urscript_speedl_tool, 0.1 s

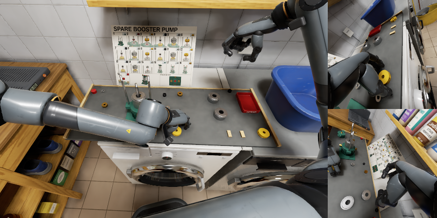R 255 270 443, 0 100 0, -74 0 67, 20, tips 17 21 108, 26 71 109, 6 44 74, -13 40 66. L 54 518 297, -2 100 4, -83 0 -55, 67, tips 17 -5 124, 27 -88 125, 6 -88 125, -13 -40 67. Base. Head -12 52. Camera 546, 0 78 62, 100 0 0

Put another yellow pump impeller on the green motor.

speedl(in_tool([0.000, 0.000, 0.000, 0.00, 0.00, 0.00]), a=5) # right
rq_move(202) # right
set_thumb([0.000, 0.000, 0.000]) # right
set_index([0.000, 0.000, 0.000]) # right
set_middle([0.000, 0.000, 0.000]) # right
set_ring([0.000, 0.000, 0.000]) # right
speedl(in_tool([-0.001, 0.002, -0.009, 0.00, 0.00, 0.00]), a=5) # left
rq_move(98) # left
set_thumb([0.000, -0.030, 0.000]) # left
set_index([0.000, 0.018, 0.000]) # left
set_middle([0.000, 0.020, 0.000]) # left
set_ring([0.000, 0.000, 0.000]) # left
set_base([0.000, 0.000, 0.00])
set_head([0.00, 0.00])
